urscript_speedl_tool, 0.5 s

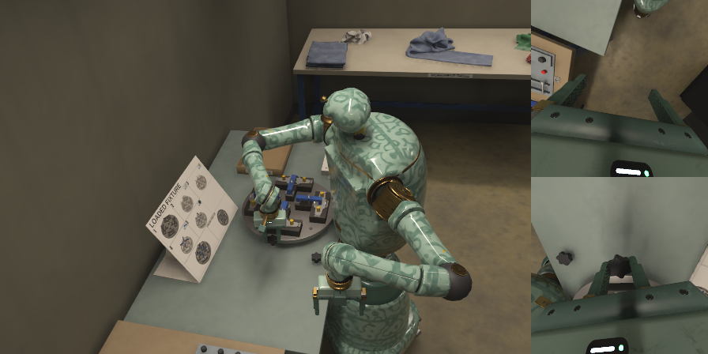R -83 1184 1179, 1 100 0, -100 1 4, 34. L 106 1081 786, 0 100 0, 100 0 -8, 110. Base. Camera 2126, -6 61 79, 100 9 0

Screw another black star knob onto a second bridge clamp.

speedl(in_tool([-0.013, 0.017, -0.041, -0.01, 0.01, -0.21]), a=5) # right
rq_move(198) # right
speedl(in_tool([0.000, 0.000, 0.000, 0.00, 0.00, 0.00]), a=5) # left
rq_move(0) # left
set_base([0.000, 0.000, 0.000])
